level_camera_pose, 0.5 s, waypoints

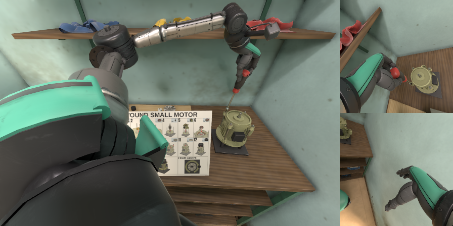R 419 100 -261, 0 100 0, 76 0 66, 96, tips 15 -12 123, 21 106 124, 4 106 125, -13 107 122, -28 104 102. L 288 194 460, 9 100 4, -88 10 -46, 14, tips 14 -26 124, 15 -66 125, 7 -45 63, -10 -43 56, -22 -42 51. Base. Head 57 39. Camera 581, 0 63 77, 100 1 0
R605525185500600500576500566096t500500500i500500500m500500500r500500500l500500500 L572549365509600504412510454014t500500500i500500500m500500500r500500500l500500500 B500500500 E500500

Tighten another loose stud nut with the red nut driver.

L572550366503600501401503487000t504462483i507536482m500500501
